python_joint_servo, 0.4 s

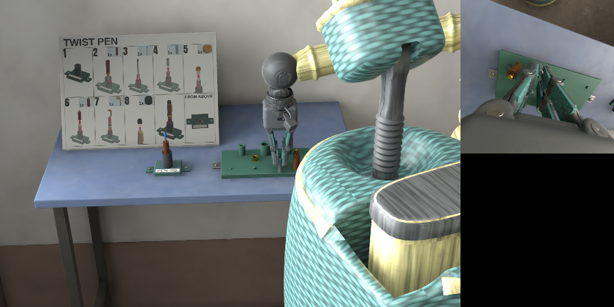R joints 110 41 73 119 101 79 -83, 627 -94 51, 0 0 -100, 39 92 0, 9. Torso joints 482. Camera -835 635 1049, 79 -32 -52, -39 -92 -3
arm.servo_j([1.920, 0.724, 1.268, 2.073, 1.771, 1.386, -1.454])
arm.gripper.move(0.009)
torso.move(0.482)

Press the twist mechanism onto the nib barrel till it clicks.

arm.servo_j([1.938, 0.624, 1.298, 1.972, 1.827, 1.407, -1.458])
arm.gripper.move(0.000)
